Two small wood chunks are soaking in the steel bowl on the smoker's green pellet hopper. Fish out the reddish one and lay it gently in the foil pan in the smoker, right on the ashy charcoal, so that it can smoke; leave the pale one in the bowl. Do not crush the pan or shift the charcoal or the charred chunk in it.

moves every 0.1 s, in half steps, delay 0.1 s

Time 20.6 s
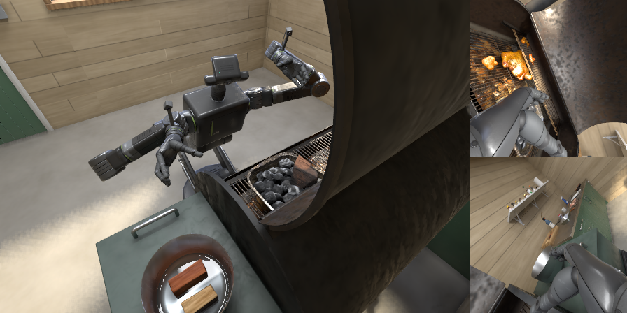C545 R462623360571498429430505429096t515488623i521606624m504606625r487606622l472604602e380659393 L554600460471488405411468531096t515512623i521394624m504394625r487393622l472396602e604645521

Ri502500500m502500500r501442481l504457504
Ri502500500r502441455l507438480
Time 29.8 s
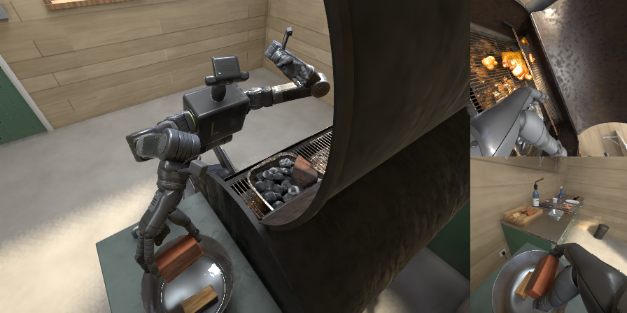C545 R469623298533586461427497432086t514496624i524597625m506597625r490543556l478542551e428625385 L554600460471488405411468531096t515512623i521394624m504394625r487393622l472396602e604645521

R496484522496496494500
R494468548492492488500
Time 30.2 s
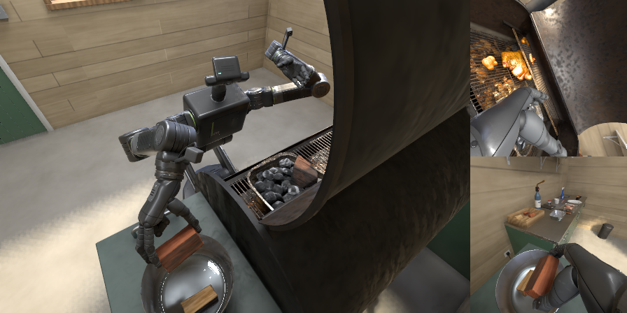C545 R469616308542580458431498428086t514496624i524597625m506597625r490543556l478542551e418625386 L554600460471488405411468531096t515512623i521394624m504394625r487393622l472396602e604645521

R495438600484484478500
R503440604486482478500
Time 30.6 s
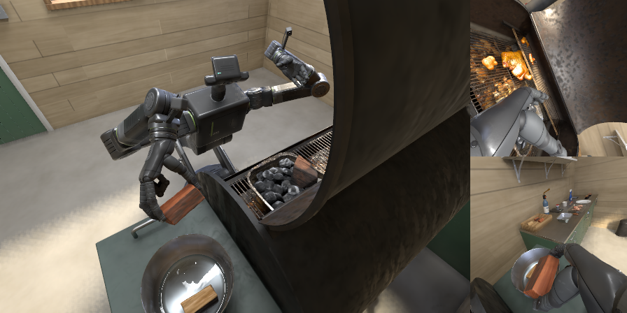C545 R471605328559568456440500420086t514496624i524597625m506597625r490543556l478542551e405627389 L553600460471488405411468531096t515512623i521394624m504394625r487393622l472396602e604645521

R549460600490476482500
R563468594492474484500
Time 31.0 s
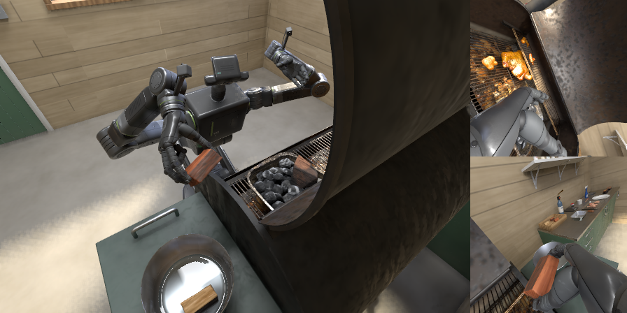C545 R485599346572559463454500411086t514496624i524597625m506597625r490543556l478542551e404626390 L554600460471488405411468531096t515512623i521394624m504394625r487393622l472396602e604645521

R595502569498476496500e536484496
R597512567500476500500t503520502
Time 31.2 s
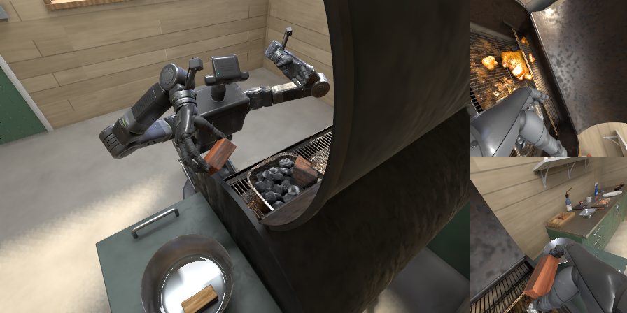C545 R495600353575558469462500408086t514496624i524597625m506597625r490543556l478542551e408624389 L554600460471488405411468531096t515512623i521394624m504394625r487393622l472396602e604645521

R594526563500476506500
R592540557502478512500
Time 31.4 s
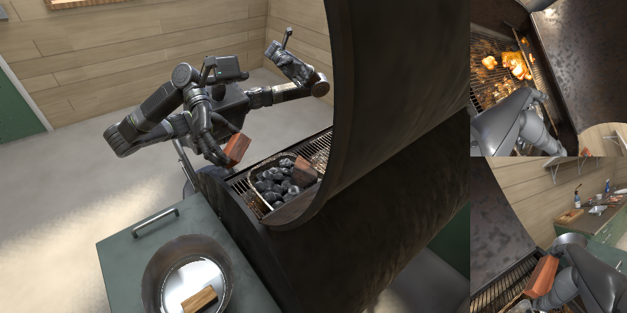C545 R503602358576559473467500405086t515496624i524597625m506597625r490543556l478542551e413623388 L554600460471488405411468531096t515512623i521394624m504394625r487393622l472396602e604645521

R586554551502480516500
R582564547502482520500
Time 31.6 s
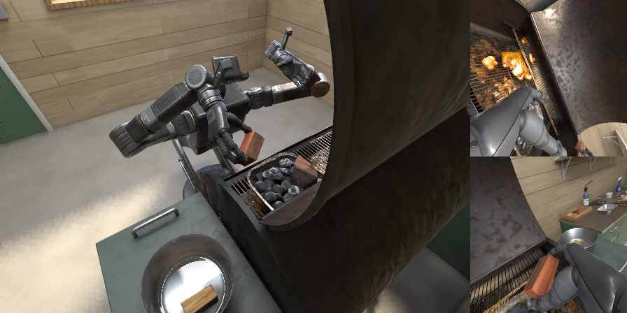C545 R514610365574565481476498403086t515496624i524598625m506597625r490543556l478542551e418622387 L554600460471488405411468531096t515512623i521394624m504394625r487393622l472396602e604645521

R576574543502484524500
R570580539504484528500
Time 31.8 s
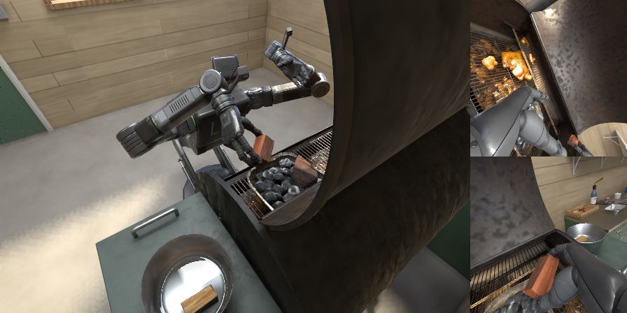C545 R522618369568571485481497402086t516496624i524598625m506597625r490543556l478542551e424622387 L554600460471488405411468531096t515512623i521394624m504394625r487393622l472396602e604645521

R566586536504486530500
R562590530504488532500t500520501
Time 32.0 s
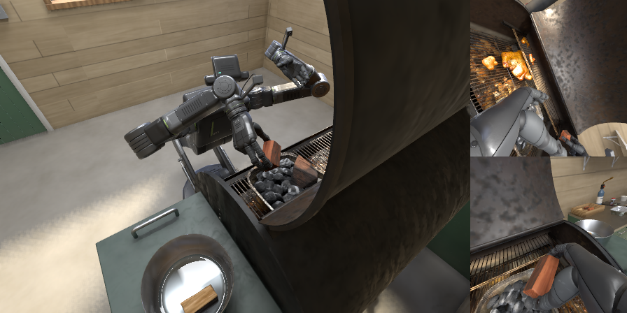C545 R528627372561579489486497401086t516496624i524598625m506597625r490543556l478542551e431623386 L554600460471488405411468531096t515512623i521394624m504394625r487393622l472396602e604645521

R558594528502488532500e566504502
R556598526502490534500
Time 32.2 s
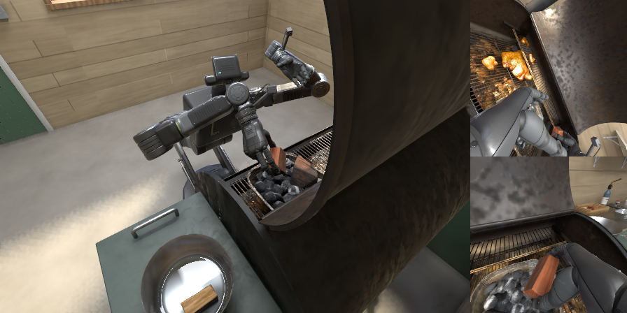C545 R533635374554584492489497401086t515497624i524598625m506597625r490543556l478542551e437623386 L554600460471488405411468531096t515512623i521394624m504394625r487393622l472396602e604645521

R552600524504490536500
R548602520504492538500
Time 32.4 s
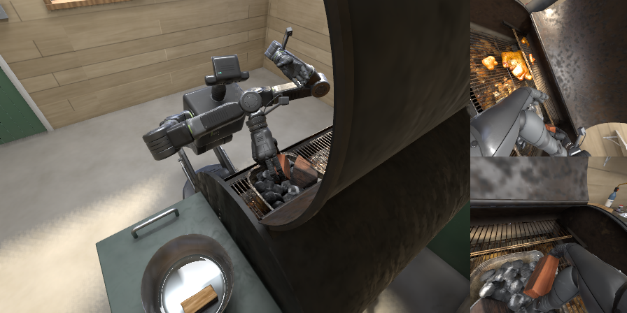C545 R538646377543590495493497400086t515497624i524598625m506597625r490543556l478542551e445624386 L554600460471488405411468531096t515512623i521394624m504394625r487393622l472396602e604645521

R540600516502494538500
R532592512502496536500
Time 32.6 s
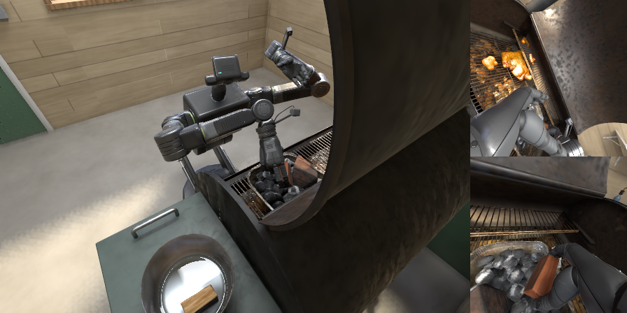C545 R542656378531595497496498400086t515497624i524598625m506597625r490543556l478542551e453627387 L554600460471488405411467531096t515512623i521394624m504394625r487393622l472396602e604645521

R520574508502498530500
R510554504500500522500
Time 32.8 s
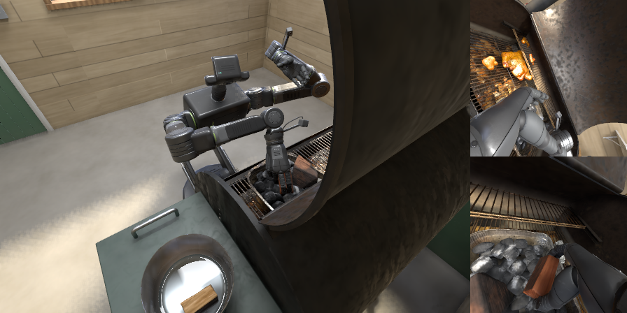C545 R545666379517598498497499400086t515497624i524598625m506597625r490543556l478542551e459629388 L554600460471488405411467531096t515512623i521394624m504394625r487393622l472396602e604645521

R502528502
R500510500500500504500
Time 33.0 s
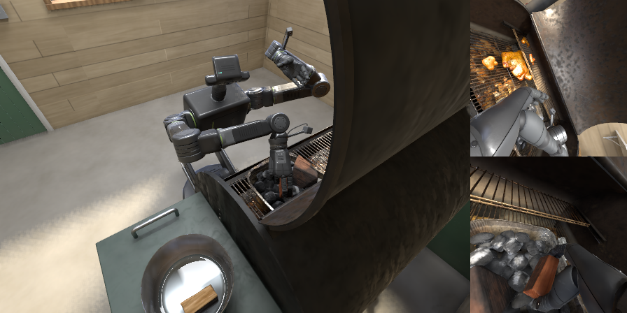C545 R545669380514599498497498400086t515497624i524598625m506597625r490543556l478542551e461630389 L554600460471488405411467531096t515512623i521394624m504394625r487393622l472396602e604645521

R498498500
hold
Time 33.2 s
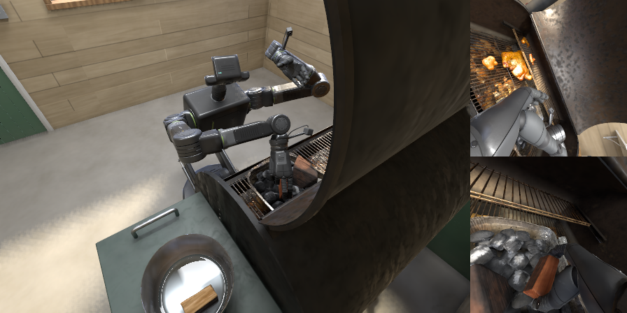C545 R545669379514599498497499400086t515497624i524598625m506597625r490543556l478542551e462630389 L554600460471488405411468531096t515512623i521394624m504394625r487393622l472396602e604645521

hold
hold
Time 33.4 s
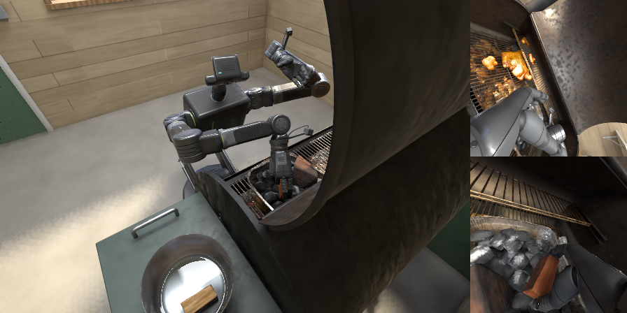C545 R545669379514599498497499400086t515497624i524598625m506597625r490543556l478542551e462630389 L554600460471488405411468531096t515512623i521394624m504394625r487393622l472396602e604645521

hold
R496496498
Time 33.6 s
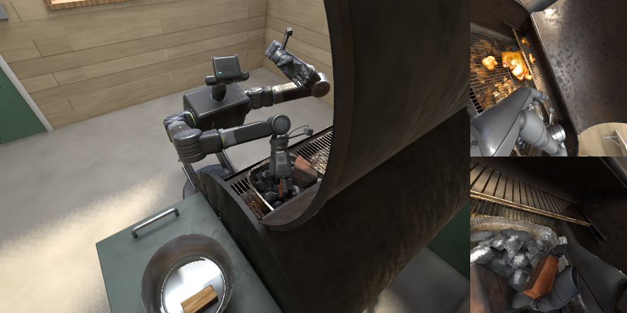C545 R545669379514599498497499400086t515497624i524598625m506597625r490543556l478542551e462630389 L554600460471488405411468531096t515512623i521394624m504394625r487393622l472396602e604645521

hold
hold
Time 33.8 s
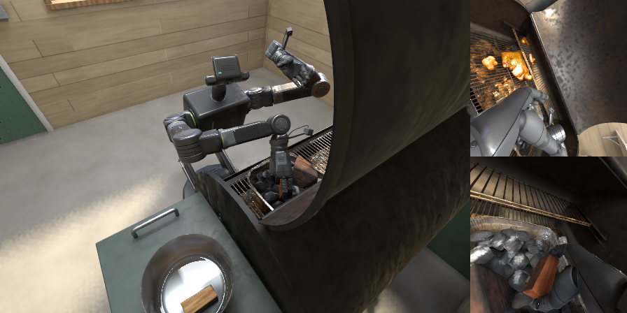C545 R545669379514599498497499400086t515497624i524598625m506597625r490543556l478542551e462630389 L554600460471488405411468531096t515512623i521394624m504394625r487393622l472396602e604645521

hold
hold
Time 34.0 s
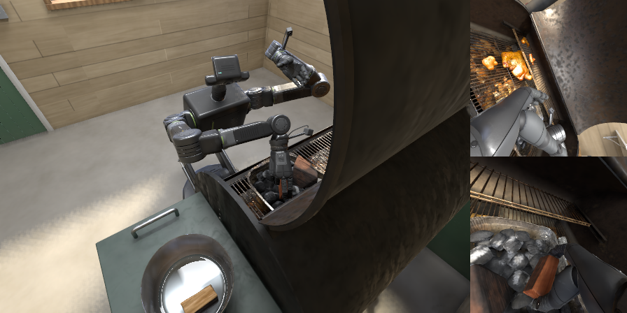C545 R545669379514599498497498400086t515497624i524598625m506597625r490543556l478542551e462630389 L554600460471488405411468531096t515512623i521394624m504394625r487393622l472396602e604645521

R496504500
R496508500
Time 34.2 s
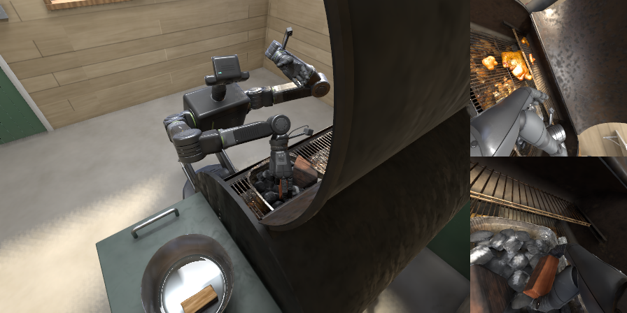C545 R545670379514599498497498400086t515497624i524598625m506597625r490543556l478542551e462630389 L554600460471488405411468531096t515512623i521394624m504394625r487393622l472396602e604645521

R496510500
R498508502
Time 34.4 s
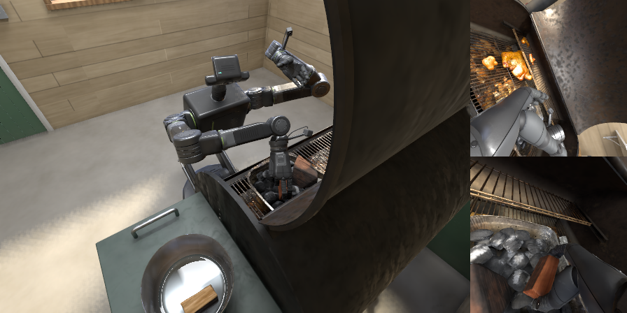C545 R545671379514599498497498400086t515497624i524598625m506597625r490543556l478542551e461631388 L554600460471488405411468531096t515512623i521394624m504394625r487393622l472396602e604645521

R498508502
R496508502
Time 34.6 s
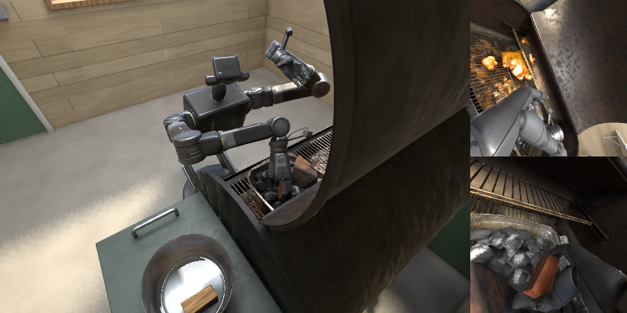C545 R545672379514599498497498400086t515497624i524598625m506597625r490543556l478542551e462631388 L554600460471488405411468531096t515512623i521394624m504394625r487393622l472396602e604645521

R496506500
R496504500
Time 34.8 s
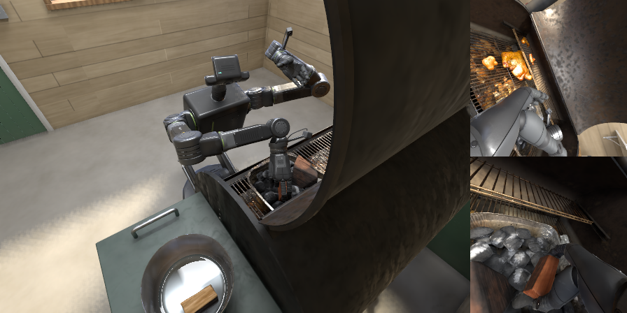C545 R545673379514599498497498400086t515497624i524598625m506597625r490543556l478542551e461632388 L554600460471488405411468531096t515512623i521394624m504394625r487393622l472396602e604645521

R498502500
R498502502
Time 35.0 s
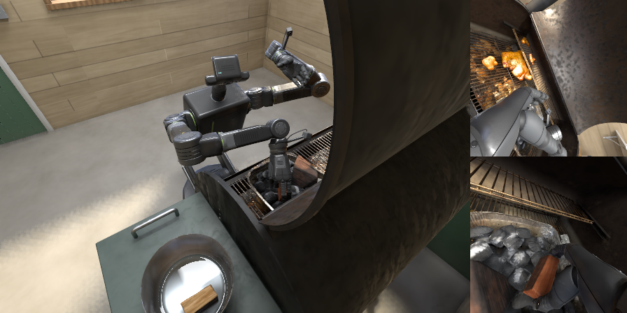C545 R545674379514599498497498400086t515497624i524598625m506597625r490543556l478542551e461632388 L554600460471488405411468531096t515512623i521394624m504394625r487393622l472396602e604645521

hold
R498500500
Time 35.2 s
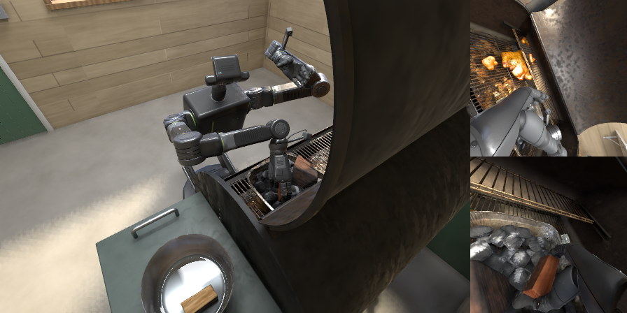C545 R545674379514599498497498400086t515497624i524598625m506597625r490543556l478542551e462632388 L554600460471488405411468531096t515512623i521394624m504394625r487393622l472396602e604645521

hold
hold
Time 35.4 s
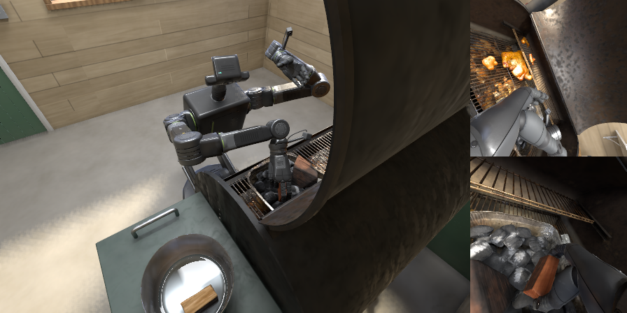C545 R545674379514599498497498400086t515497624i524598625m506597625r490543556l478542551e462632388 L554600460471488405411468531096t515512623i521394624m504394625r487393622l472396602e604645521

hold
hold
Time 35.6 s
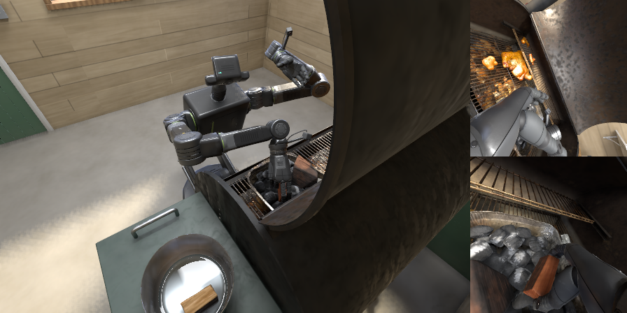C545 R545674379514599498497498400086t515497624i524598625m506597625r490543556l478542551e462632388 L554600460471488405411468531096t515512623i521394624m504394625r487393622l472396602e604645521

R496498502t501516502i500489502m499493500
Rt501507501i500495501m500497500
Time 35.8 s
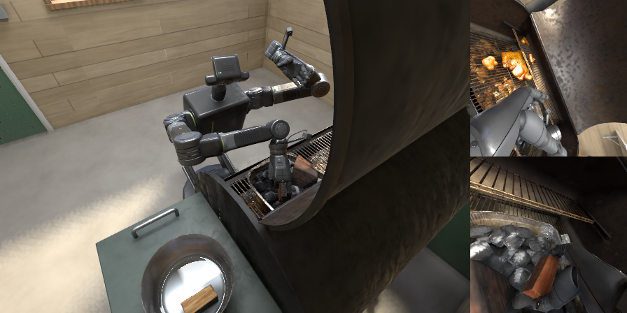C545 R545674379514599498497498400086t515497624i524598625m506597625r490543556l478542551e462632388 L554600460471488405411468531096t515512623i521394624m504394625r487393622l472396602e604645521

R496496500t500499500i499500500m500501500
R498494500t500499500i500501500m500501500
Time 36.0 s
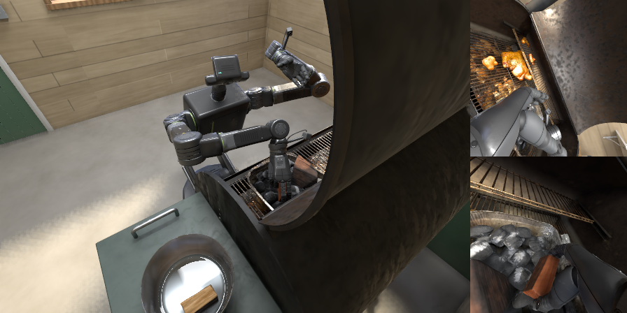C545 R545674379514599498497498400089t514495624i524599625m506598625r490543556l478542551e461632388 L554600460471488405411467531096t515512623i521394624m504394625r487393622l472396602e604645521

Rt500499500i500502500m500502500
R498492502t500499500i500502500m500502500
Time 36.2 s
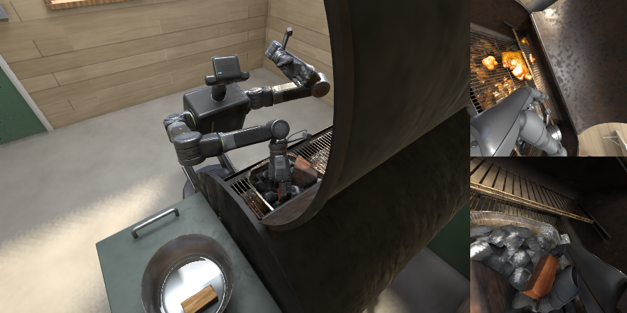C545 R545674379514599498497498400091t514494624i524600625m506599625r490543556l478542551e462632388 L554600460471488405411468531096t515512623i521394624m504394625r487393622l472396602e604645521

R496490500t500496500i500504500m500504500
R496486500t500493499i500504500m500507500r500500503l500500503
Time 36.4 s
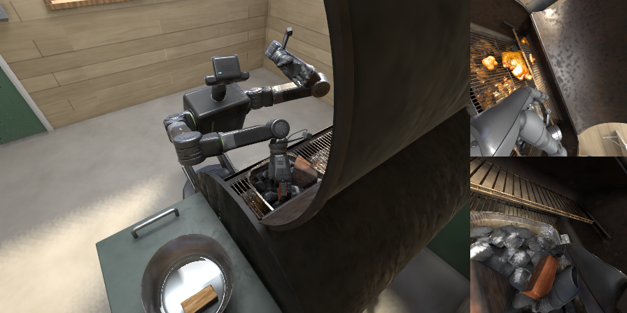C545 R545673379514599498497498400094t514492624i524602625m506601625r490543556l478542551e461632388 L554600460471488405411468531096t515512623i521394624m504394625r487393622l472396602e604645521

R496472500500500496500t501495499r500500504l501498505
R496454502500500490500i500502499m500503500r500496505l501497504
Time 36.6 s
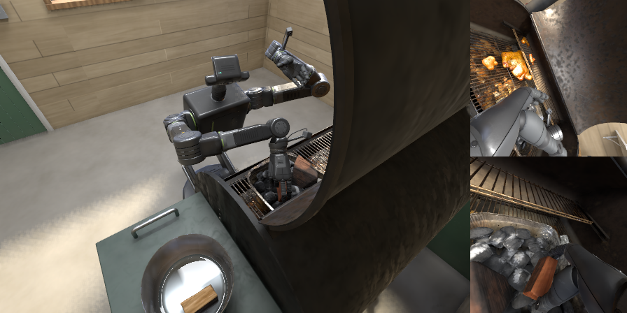C545 R545671379515599498497499400096t515488623i524605625m506606625r490543559l478541554e461631388 L554600460471488405411468531096t515512623i521394624m504394625r487393622l472396602e604645521

R490428504498500482500i500501500r500498505l501498504
R480410510498500476500r500500503l500500503
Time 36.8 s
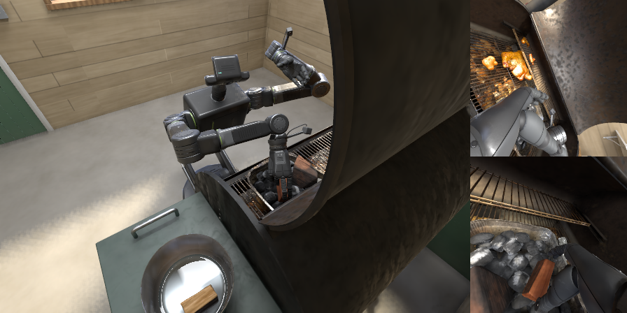C545 R545662380522597497497498400096t515487623i524606624m506606625r490540563l479539557e459629388 L554600460471488405411467531096t515512623i521394624m504394625r487393622l472396602e604645521

R462402522500500468500r500501503l500500503
R446410532500502462500r500500502
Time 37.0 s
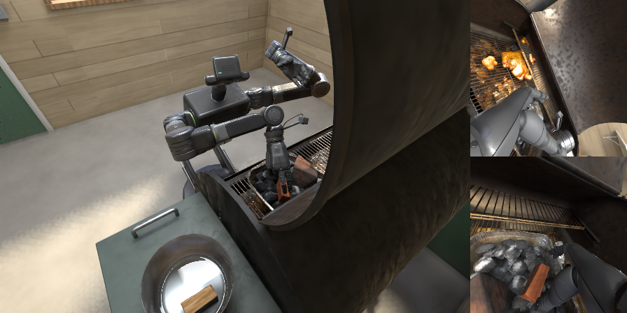C545 R541652382534594497497498400096t515487623i524606624m506606625r490541564l478539559e453625388 L554600460471488405411468531096t515512623i521394624m504394625r487393622l472396602e604645521

R434422540500502460500
R430430547500502458500r500499501
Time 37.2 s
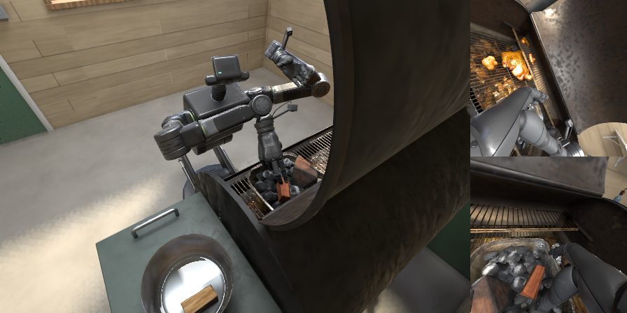C545 R537646385544590496496498400096t515487623i524606624m506606625r490541565l478539559e444624387 L554600460471488405411468531096t515512623i521394624m504394625r487393622l472396602e604645521

R430438549500502458500
R430440547500502460500
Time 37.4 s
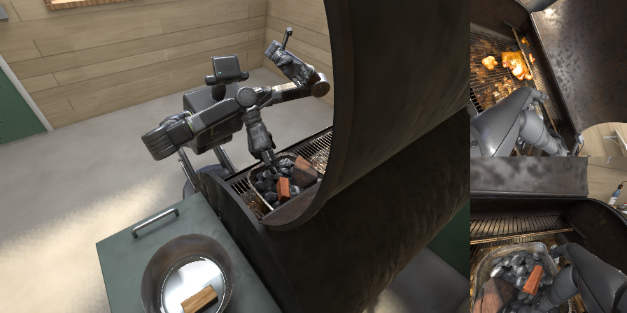C545 R530640390557582495495498400096t515487623i524606624m506606625r490540566l479539559e436624386 L554600460471488405411468531096t515512623i521394624m504394625r487393622l472396602e604645521

R432442545500502462500
R436446542502502464500l500500501
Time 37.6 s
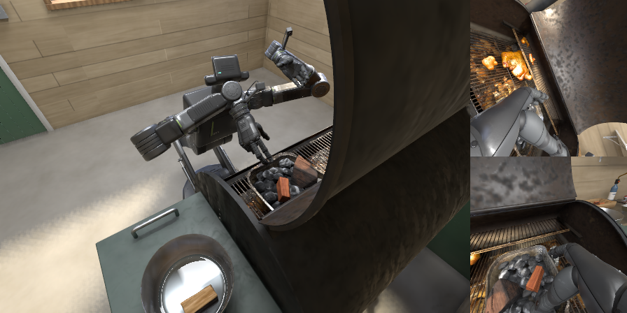C545 R524634395567574494494498400096t515487623i524606624m506606625r490540566l479539559e428624386 L554600460471488405411468531096t515512623i521394624m504394625r487393622l472396602e604645521

R448456536502500470500e444498506
R462466526500500478500
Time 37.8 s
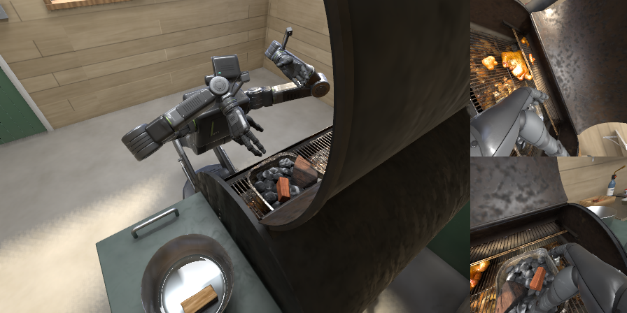C545 R519629398575566494493500400096t515487623i524606624m506606625r490540566l478539560e423624386 L554600460471488405411468531096t515512623i521394624m504394625r487393622l472396602e604645521

R480480514500500488500
hold
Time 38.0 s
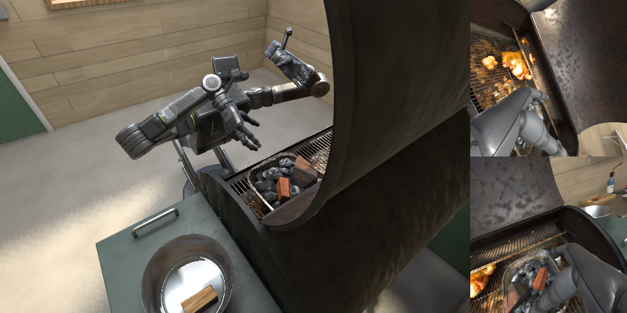C545 R516626400579562494493500400096t515487623i524606624m506606625r490540566l478539560e420623387 L554600460471488405411468531096t515512623i521394624m504394625r487393622l472396602e604645521

hold
hold
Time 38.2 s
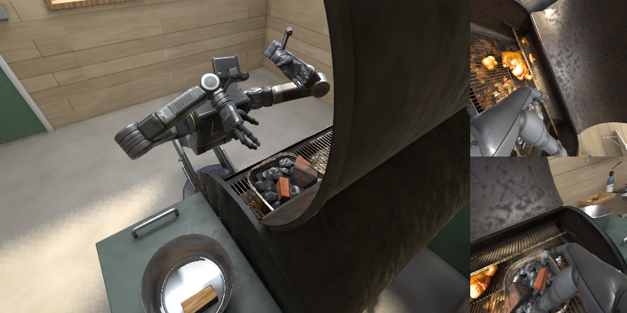C545 R517626400579561494493500400096t515487623i524606624m506606625r490540566l478539560e420623387 L554600460471488405411468531096t515512623i521394624m504394625r487393622l472396602e604645521

hold
R496498502
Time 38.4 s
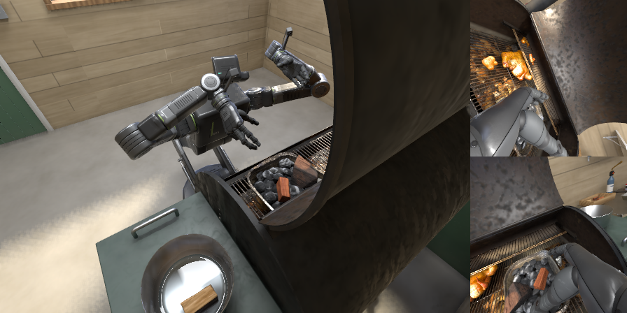C545 R517626400579562494493500400096t515487623i524606624m506606625r490540566l478539560e420623387 L554600460471488405411468531096t515512623i521394624m504394625r487393622l472396602e604645521

hold
hold
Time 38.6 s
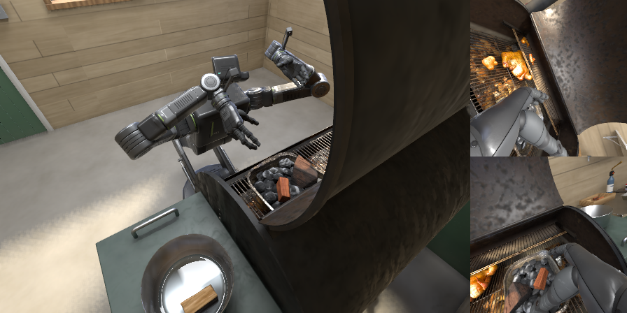C545 R517626400579562494493500400096t515487623i524606624m506606625r490540566l478539560e420623387 L554600460471488405411468531096t515512623i521394624m504394625r487393622l472396602e604645521

hold
hold
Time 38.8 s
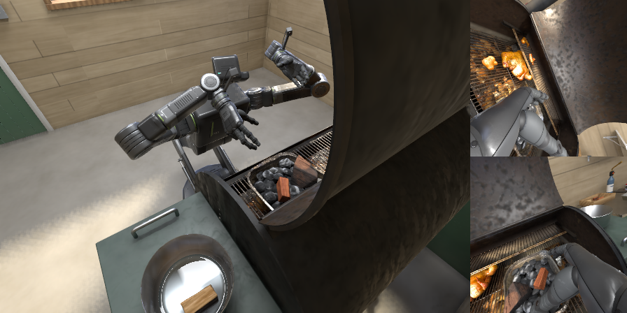C545 R517626400579562494493500400096t515487623i524606624m506606625r490540566l478539560e420623387 L554600460471488405411468531096t515512623i521394624m504394625r487393622l472396602e604645521

hold
hold
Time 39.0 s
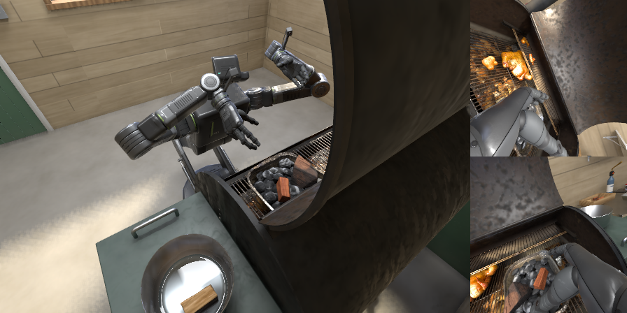C545 R517626400578562494493500400096t515487623i524606624m506606625r490540566l478539560e420623387 L554600460471488405411468531096t515512623i521394624m504394625r487393622l472396602e604645521

hold
hold
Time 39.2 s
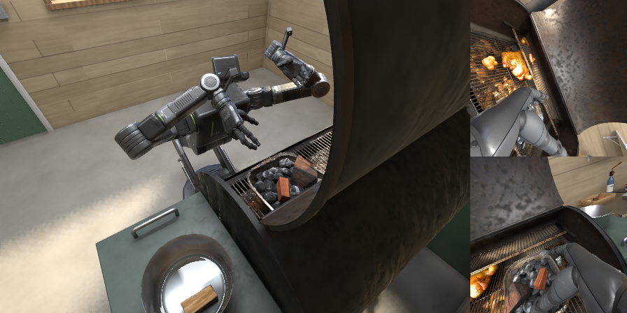C545 R517626400578562494493500400096t515487623i524606624m506606625r490540566l478539560e420623387 L554600460471488405411468531096t515512623i521394624m504394625r487393622l472396602e604645521

hold
hold
